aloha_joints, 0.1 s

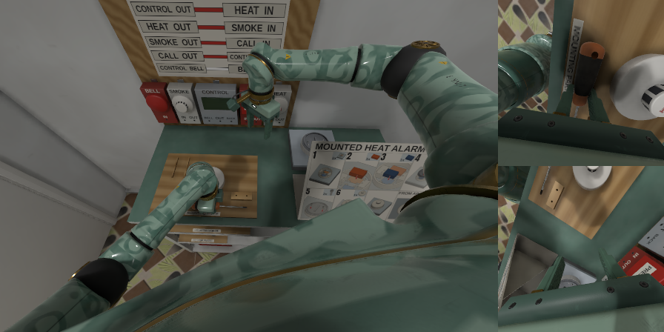R joints 81 42 -91 94 -129 100 -89, 473 -221 1070, -1 -1 -100, 93 37 -1, 64. L joints 31 3 -61 77 61 -109 -24, 365 0 864, 0 0 -100, 90 -43 0, 27. Torso joints 488. Base. Camera 90 -27 1512, 50 -21 -84, -38 -92 0
[0.539, 0.052, -1.061, 1.336, 1.068, -1.894, -0.417, 0.24, 1.415, 0.733, -1.589, 1.640, -2.254, 1.739, -1.562, 0.58, 0.488, 0.000, 0.000, 0.000]

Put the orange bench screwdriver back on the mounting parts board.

[0.540, 0.052, -1.061, 1.333, 1.069, -1.892, -0.420, 0.15, 1.415, 0.733, -1.589, 1.639, -2.254, 1.739, -1.563, 0.58, 0.488, 0.000, 0.000, 0.000]
